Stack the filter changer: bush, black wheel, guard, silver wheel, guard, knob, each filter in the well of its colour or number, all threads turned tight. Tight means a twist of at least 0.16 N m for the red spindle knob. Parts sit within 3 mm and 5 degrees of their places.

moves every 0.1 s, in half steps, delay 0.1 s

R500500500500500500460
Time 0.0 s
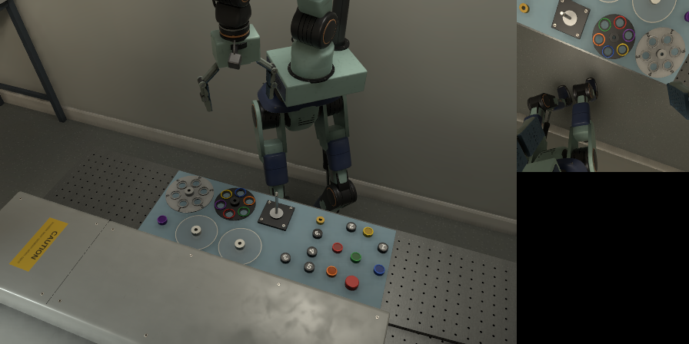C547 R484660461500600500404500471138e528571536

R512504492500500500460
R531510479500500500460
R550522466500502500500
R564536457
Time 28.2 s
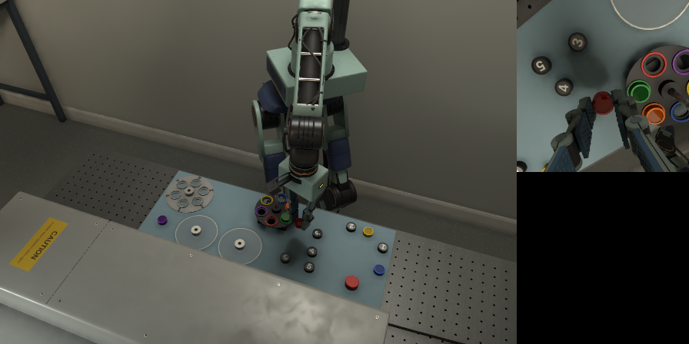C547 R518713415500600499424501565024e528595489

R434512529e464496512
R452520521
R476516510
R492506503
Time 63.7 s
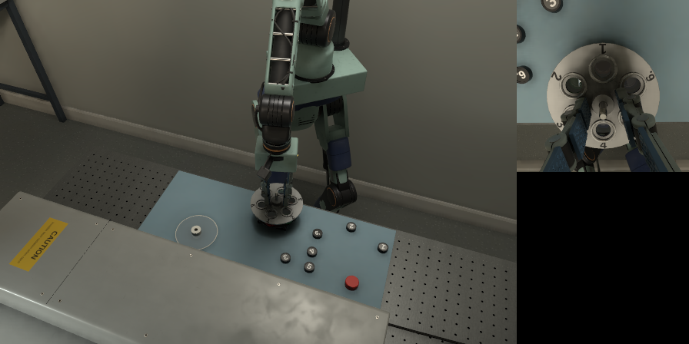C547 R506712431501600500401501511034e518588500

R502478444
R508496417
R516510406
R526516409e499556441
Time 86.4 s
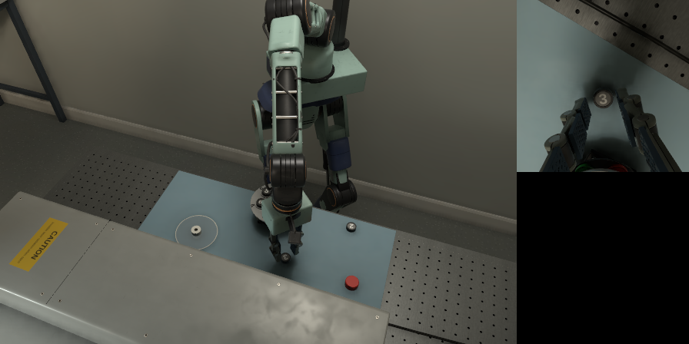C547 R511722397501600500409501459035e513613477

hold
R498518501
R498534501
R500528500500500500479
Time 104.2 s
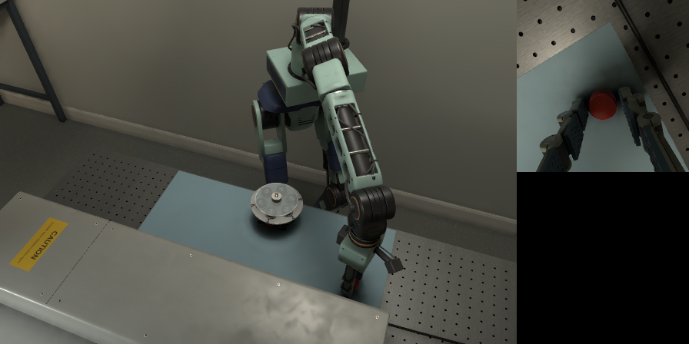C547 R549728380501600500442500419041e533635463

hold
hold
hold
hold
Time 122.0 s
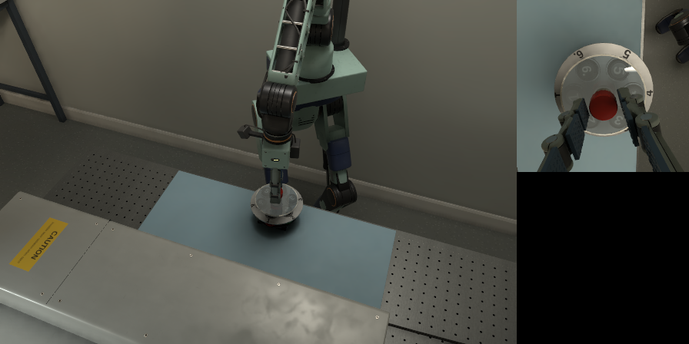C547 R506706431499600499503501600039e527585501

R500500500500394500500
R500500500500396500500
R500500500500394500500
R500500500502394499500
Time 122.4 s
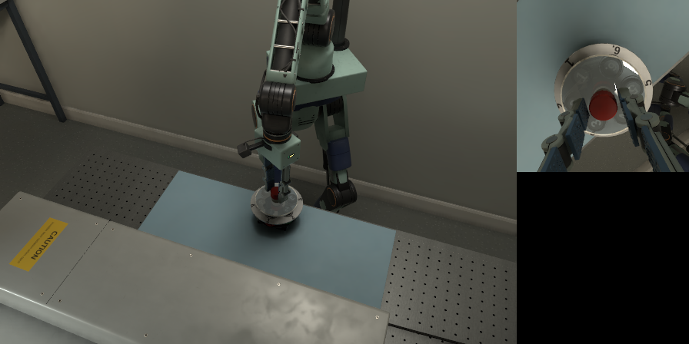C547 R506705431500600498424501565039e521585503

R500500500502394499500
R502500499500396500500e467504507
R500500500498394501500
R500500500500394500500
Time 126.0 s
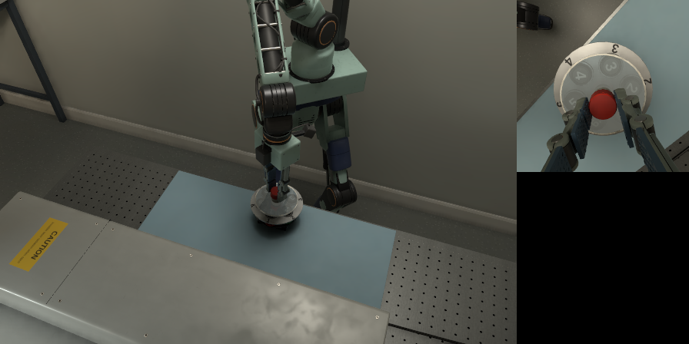C547 R506706432500600500545500411031e501590506

R500500500500606500500
R500500500500606500500e524492496
R499500498500606500500
R499500498500606500500
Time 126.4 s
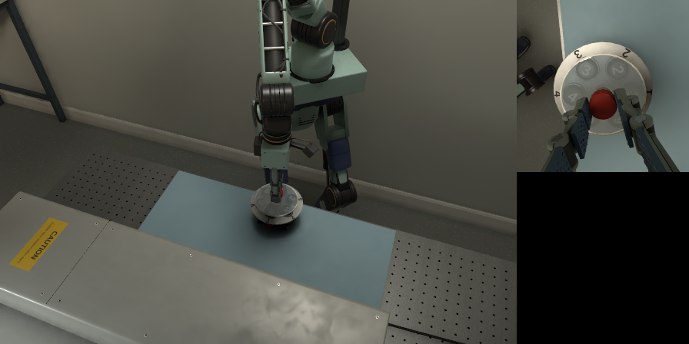C547 R506706432501600500467500406031e507588505

R499500498498604501500
R499500498498606501500
R499500498500608500500
R499500498500608500500
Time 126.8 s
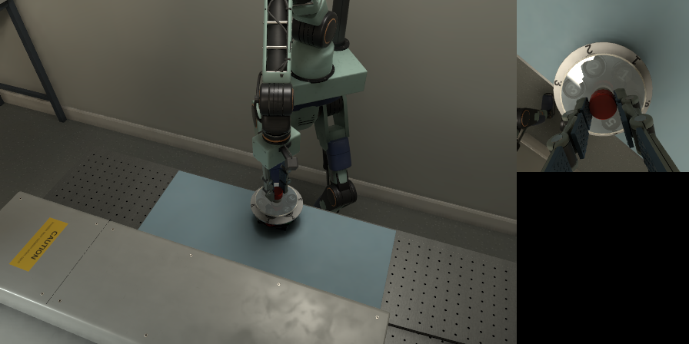C547 R506706432501600499410500456031e514586504

R499500498500608500500
R499500498500606500500
R499500498500608500500
R499500498500606500500
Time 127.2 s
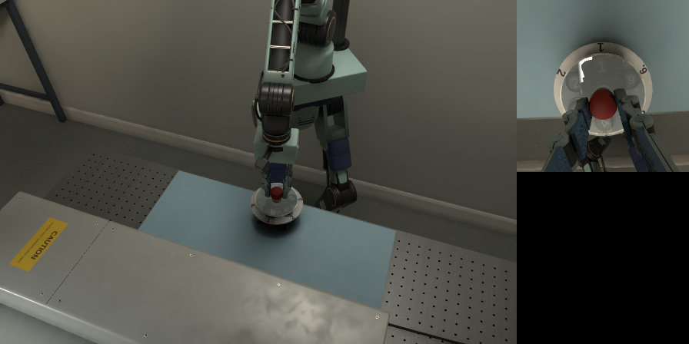C547 R506706432501600499403501525031e518585503

R499500498500606500500e520498495
R499500498500606500500
R499500498500606500500
R499500498500606500500
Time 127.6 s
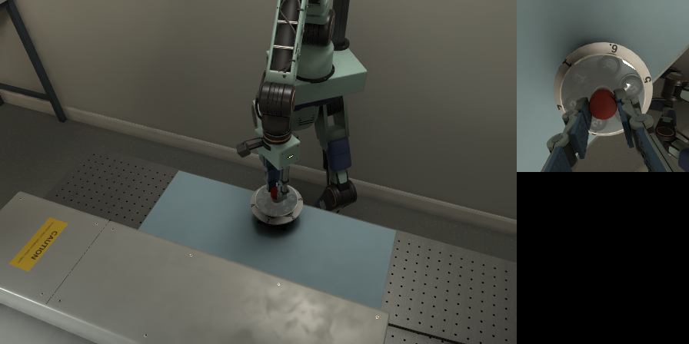C547 R506706432500600499459501591031e525585501

R499500498500606500500
R499500498500606500500
R499500498500608500500
R499500498500608500500
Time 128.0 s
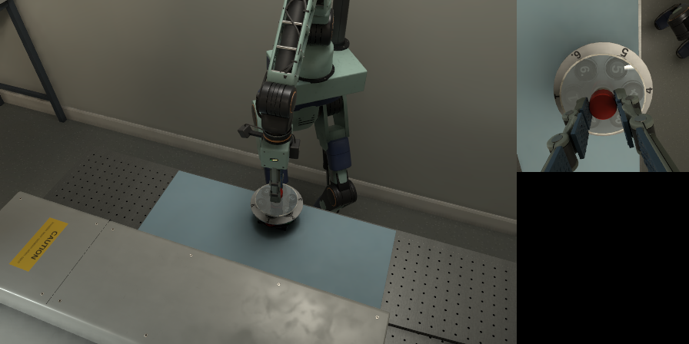C547 R506706432500600499527501596031e529585500

R499500498500606500500
R500500500500606500500e521504493
R500500500500608500500
R500500500500608500500
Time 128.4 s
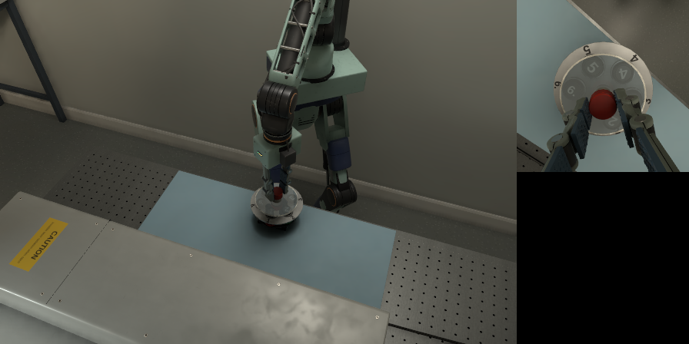C547 R506706432500600500592501539031e536586498

R500500500500598500500
R499500498500560500500
R499500498500524500500
hold
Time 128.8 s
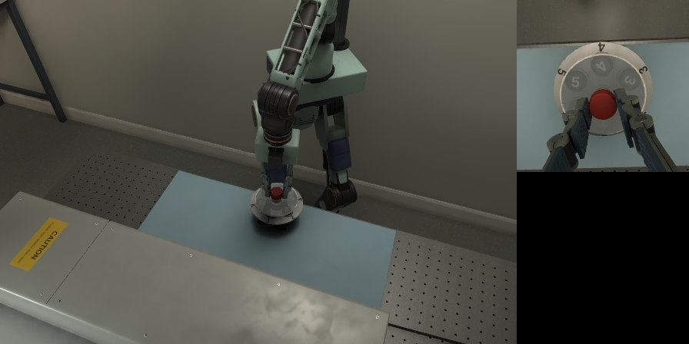C547 R506706432499600500598500482031e540587497

hold
R500500500500498500510
R500500500500498500508
hold
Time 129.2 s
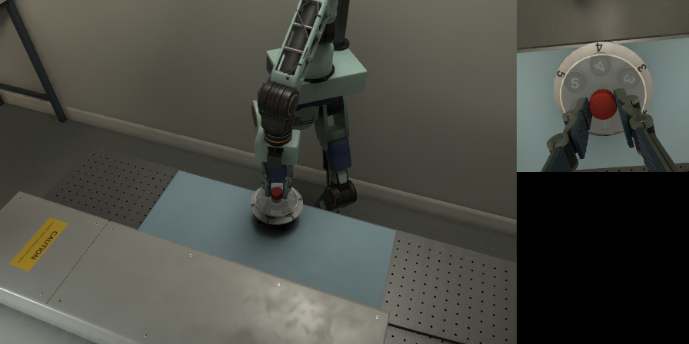C547 R506706431499600500598501482033e540587497

hold
R500502500500492500500
R500502500500456500500
R498500501500416500500
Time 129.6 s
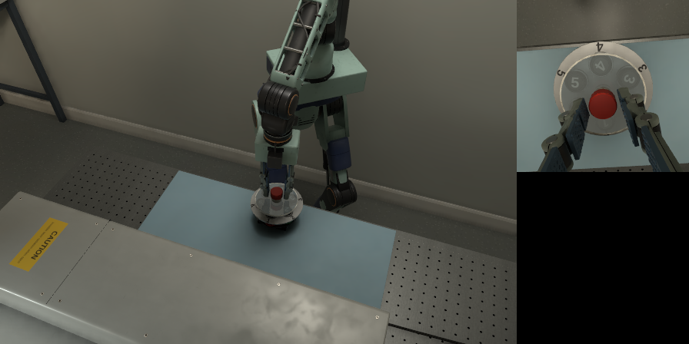C547 R506706431499600500599501488039e539587497

R498498501500398500500
R500500500500392500500
R500500500500394500500
R500500500500394500500e467496509
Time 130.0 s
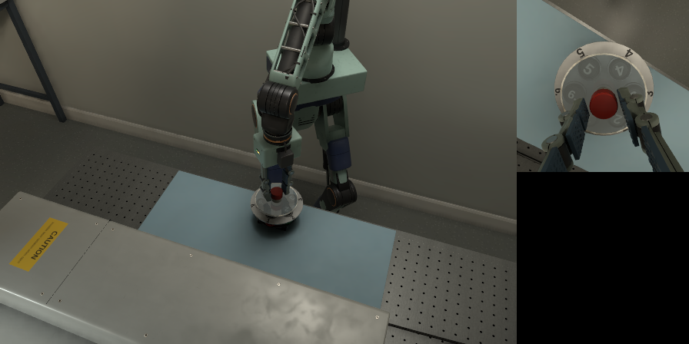C547 R506706431499600499580501560039e534586499

R500500500500394500500
R500500500500394500500
R500500500500394500500
R500500500500394500500
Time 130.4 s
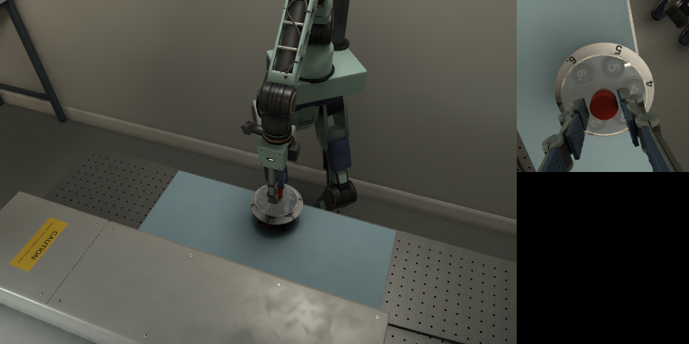C547 R506706431499600499524501597039e529585500

R500500500500392500500
R500500500500394500500
R500500500501394502500
R500500500501394502500
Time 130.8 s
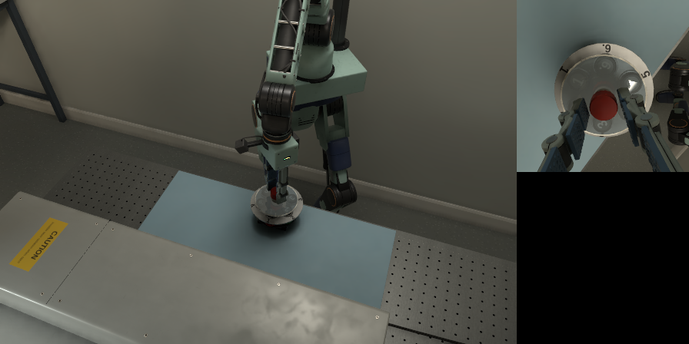C547 R506706431500600498439501579039e522585502

R502500499500392500500e467502507
R500500500502394499500
R500500500500394500500
R502500499500394500500
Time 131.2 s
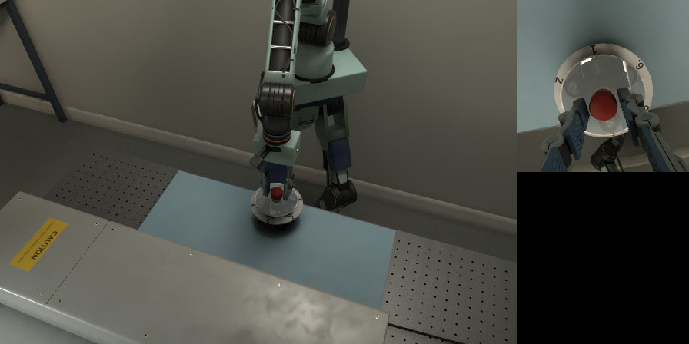C547 R506706431500600499402500521039e517585503

R500500500500394500500
R500500500500394500500
R500500500500394500500
R500500500500394500500
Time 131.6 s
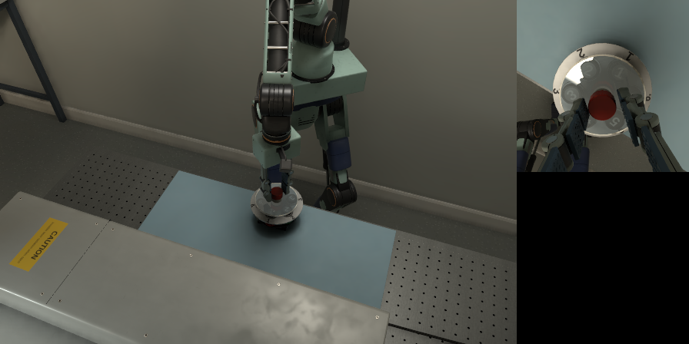C547 R506706431501600499417500445039e512586504

R498500501500394500500e466510505
R500500500500394500500
R500500500500392500500
R500500500500394500500
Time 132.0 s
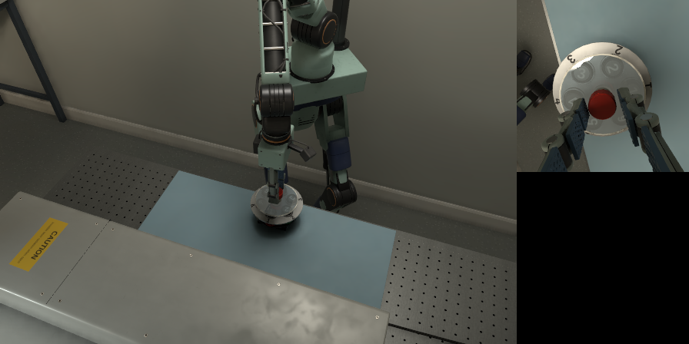C547 R506706431501600500481500402039e505588506

R500502500500394500500
R500500500500394500500
R501500502500394500500e465516508
R500500500500394500500
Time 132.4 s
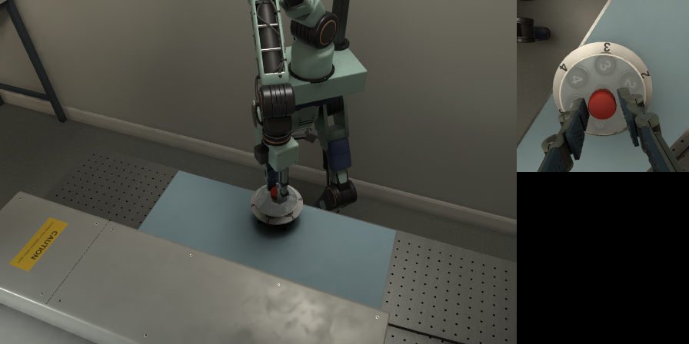C547 R506706432500600501565500424039e497592507

R498500501500394500500
R500500500498402501500
R500502500500438500500
R500500500500478500500
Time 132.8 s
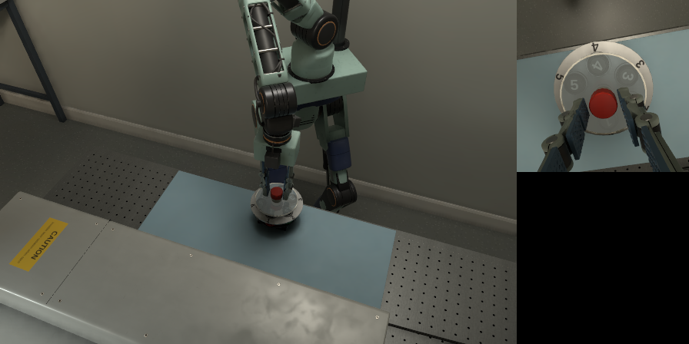C547 R506706432500600500599500487039e491595508

hold
R500500500500500500481
hold
hold
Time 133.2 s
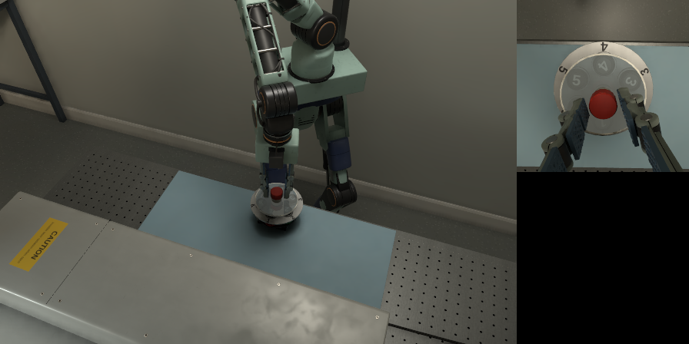C547 R506706432500600500600500491034e491595508

hold
hold
hold
R498500501500508500500
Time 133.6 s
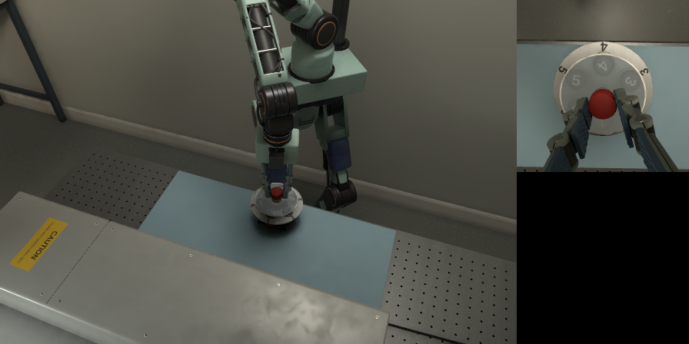C547 R506706432500600500600500491030e491595508

R500500500500546500500
R500500500500584500500
R500500500500604500500
R500500500500606500500e528484495
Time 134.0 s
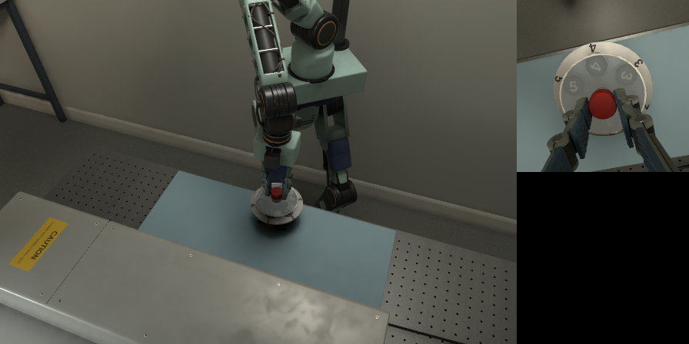C547 R506706432500600500587500451030e496592507

R500500500500606500500
R500500500500606500500
R500500500500606500500
R500500500500606500500
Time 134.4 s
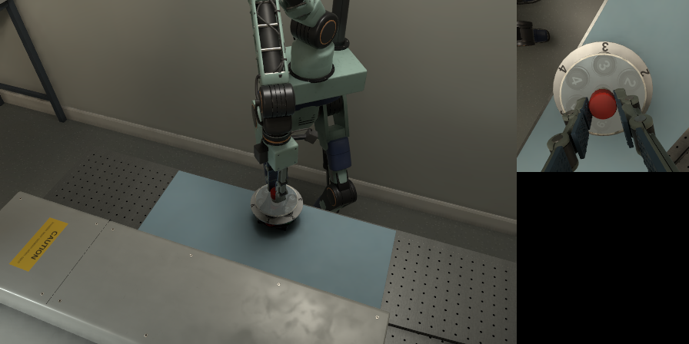C547 R506706432501600500526500403030e502589506

R500500500500604500500
R501500497500604500500
R501500497500606500500
R501500497500608500500
